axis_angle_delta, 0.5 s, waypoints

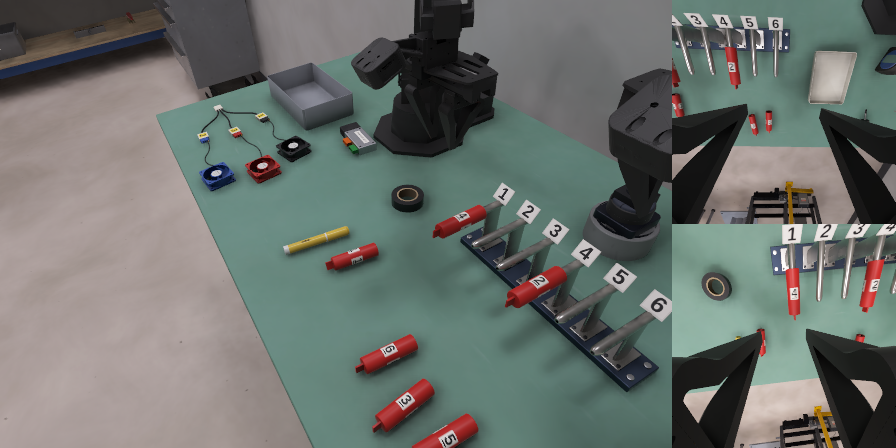R 281 -130 241, 0 7 -100, 3 100 7, 40. L 278 166 302, 1 2 -100, 3 100 2, 66. Camera 620 271 566, -29 -68 -68, -88 47 -9

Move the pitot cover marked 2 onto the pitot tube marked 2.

right position: 0.6 9.3 -5.3; rotation: 0.89 -0.43 0.11 6.5
left position: 0.1 3.7 -0.1; rotation: 0.12 0.27 0.96 0.3
